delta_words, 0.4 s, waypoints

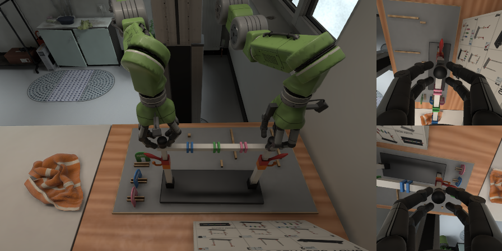R -85 462 355, 0 100 0, -98 0 -17, 24, tips 19 -19 147, 18 21 146, -18 21 147, -18 -19 146. L 231 462 349, -1 100 0, 4 0 -100, 24, tips 18 21 147, 18 -19 146, -18 -19 147, -18 21 147. Base. Camera 786, -1 75 66, 100 2 0

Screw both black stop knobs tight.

R down 1 near 1 ccw 50 close 2t500500500i500498500m500499500r500501500 L down 1 tipaway 1 ccw 51 close 3t500498500i500501500m500501500r500498500 B500500500
